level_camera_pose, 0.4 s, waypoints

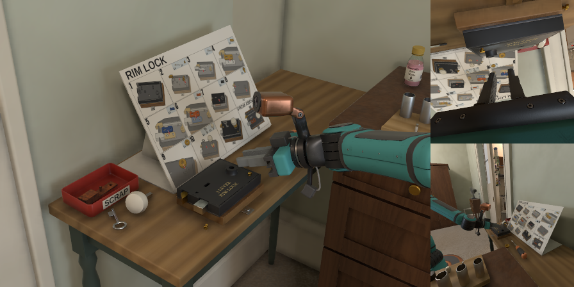R 71 618 1012, -83 37 41, -44 0 -90, 23. Base. Camera 725, 0 50 87, 100 -1 0
R518655503417537541456500410023 B500500500

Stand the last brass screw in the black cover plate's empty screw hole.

R510651492423563499501500400023
